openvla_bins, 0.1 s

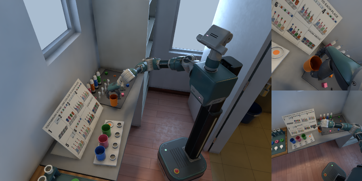R -159 49 1255, -2 75 67, -99 -12 11, 48, tips 14 14 125, 24 78 125, 6 76 125, -10 42 56, -22 42 51. Base. Camera 1002, 2 -75 -66

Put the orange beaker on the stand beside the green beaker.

126 140 114 129 122 122 89 128 128 128 128 128 128 128 128 128 128 128 128 128 128 128 128 128 128
